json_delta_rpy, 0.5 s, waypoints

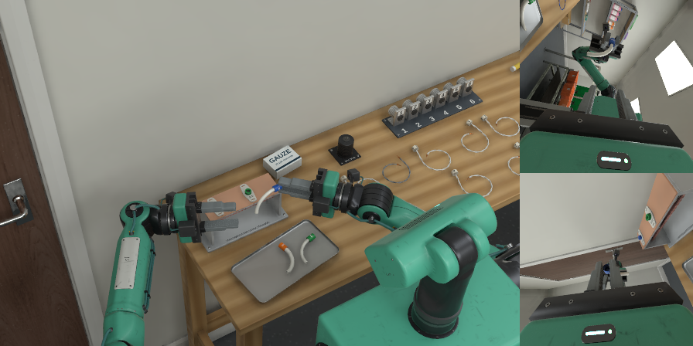R 612 -62 235, 71 70 -4, -6 1 -100, 13. L 591 84 240, -49 -86 11, 20 1 98, 39. Camera -421 601 1690, 57 -33 -76, -49 -87 1

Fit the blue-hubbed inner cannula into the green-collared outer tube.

{"right": {"position": {"x": 98.3, "y": -36.7, "z": -45.2}, "rotation": {"roll": -1.3, "pitch": -2.1, "yaw": -5.0}, "grip": 0.00}, "left": {"position": {"x": 6.1, "y": 16.8, "z": -1.4}, "rotation": {"roll": -0.2, "pitch": -0.1, "yaw": 0.0}}}
